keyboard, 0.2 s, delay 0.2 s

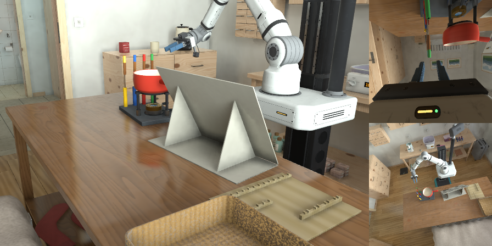R -70 180 1690, -74 31 -59, 62 0 -78, 30. Base. Camera 449, 0 31 95, 100 -1 0

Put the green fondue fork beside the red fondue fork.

esc
